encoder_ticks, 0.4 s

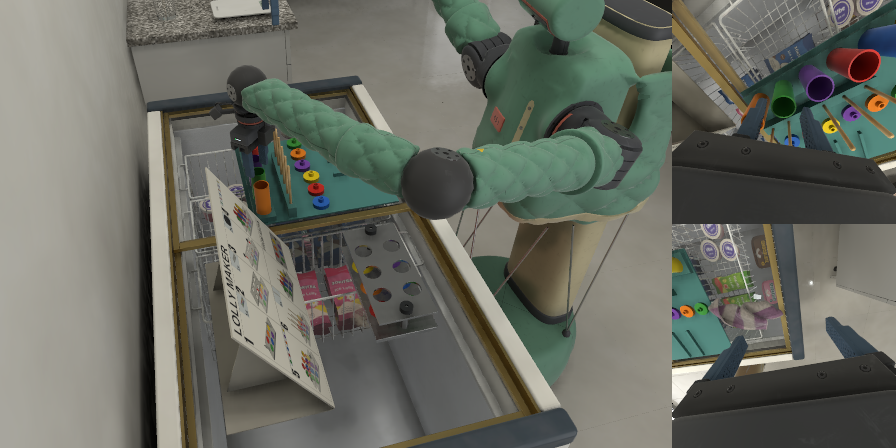R joints -11 117 24 104 119 -94 23, 631 -555 273, 0 0 -100, 0 -100 0, 110. L joints 108 20 -99 90 -73 87 -159, 798 -60 113, 0 0 -100, -73 -69 0, 48. Torso joints 474. Base. Camera 967 1026 906, -24 -70 -67, -95 32 0
1928,3383,2319,3229,3399,981,2311,110,3278,2276,919,3068,1214,3036,243,48,474,0,0,2048

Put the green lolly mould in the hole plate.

1929,3383,2318,3230,3398,981,2311,110,3262,2276,907,3075,1200,3017,248,48,475,0,0,2048
